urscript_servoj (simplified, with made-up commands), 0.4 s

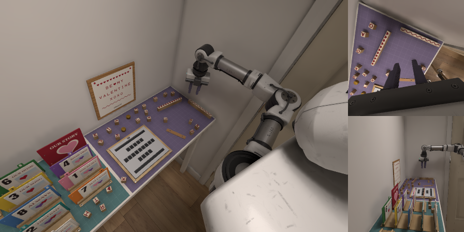R joints 75 104 -88 94 -78 90 -120, 724 -241 174, 4 -3 -100, -63 -77 0, 29. Torso joints 610. Base. Camera 218 287 780, 50 -43 -75, -52 -85 14
servoj([1.3016, 1.8215, -1.5308, 1.6488, -1.3596, 1.5678, -2.1016])
rq_move(187)
set_torso([0.610])
set_base([0.000, 0.000, 0.0000])

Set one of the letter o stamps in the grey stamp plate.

servoj([0.9936, 1.7333, -1.6960, 1.2684, -1.4697, 1.4811, -1.6940])
rq_move(190)
set_base([0.000, 0.000, -0.0003])
